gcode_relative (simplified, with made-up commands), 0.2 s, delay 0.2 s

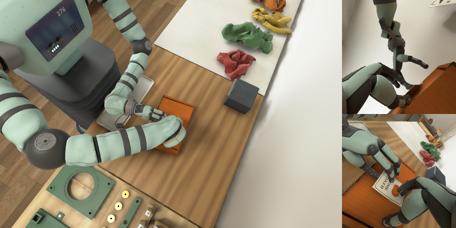R 545 -54 91, -1 -22 -98, 4 97 -22, 62, tips 13 2 105, 17 78 105, 3 76 105. L 488 -30 96, 82 21 -53, -51 -13 -85, 26, tips 12 -18 104, 18 -56 105, 3 -57 105. Base. Camera 608 -256 780, -14 36 -92, 87 48 6

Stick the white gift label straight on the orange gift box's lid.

T1 G91 G1 X-0.3 Y-0.4 Z0.1 A0.0 B0.0 C0.0 S63.9
T2 G91 G1 X-2.4 Y25.6 Z10.5 A-0.6 B2.7 C-1.0 S22.7
T2 M100 (thumb) 1.0 -2.1 -0.3
